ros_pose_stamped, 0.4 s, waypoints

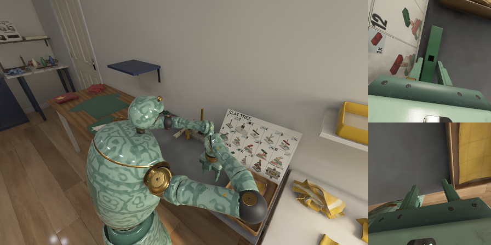R 393 -247 102, 0 0 -100, 21 -98 0, 59. L 585 -120 18, 10 -44 -89, -98 -22 0, 34. Base. Camera -44 -625 789, 50 67 -55, 80 -60 -1
right_pose: {position: {x: 0.3928, y: -0.2472, z: 0.1017}, orientation: {x: -0.994, y: -0.106, z: 0.001, w: 0.002}}
right_gripper: {position: 0.0593}
left_pose: {position: {x: 0.5852, y: -0.1199, z: 0.0176}, orientation: {x: 0.760, y: -0.606, z: 0.181, w: 0.148}}
left_gripper: {position: 0.0344}
base: {forward: 0.0000, left: 0.0000, turn_left: 0.000}

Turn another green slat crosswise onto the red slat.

right_pose: {position: {x: 0.3927, y: -0.2470, z: 0.1018}, orientation: {x: -0.994, y: -0.106, z: 0.001, w: 0.002}}
left_pose: {position: {x: 0.5851, y: -0.1197, z: 0.0179}, orientation: {x: 0.760, y: -0.606, z: 0.181, w: 0.148}}
left_gripper: {position: 0.0252}
